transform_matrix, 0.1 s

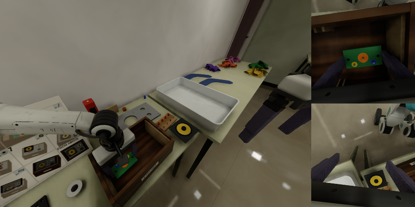R 263 -353 1058, 0 0 -100, 0 100 0, 128. L 356 80 826, 0 0 -100, -57 82 0, 99. Base. Camera 154 -16 1305, 76 -15 -63, -19 -98 0
right matrix: -1.000 0.000 0.000 0.263 0.000 1.000 0.000 -0.353 0.000 0.000 -1.000 1.058; gripper: 0.128
left matrix: -0.822 -0.569 -0.004 0.356 -0.569 0.822 0.000 0.080 0.003 0.002 -1.000 0.826; gripper: 0.099
base: 0.000 0.000 0.000

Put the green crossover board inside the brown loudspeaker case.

left matrix: -0.824 -0.566 -0.004 0.356 -0.566 0.824 0.001 0.080 0.003 0.003 -1.000 0.824; gripper: 0.089
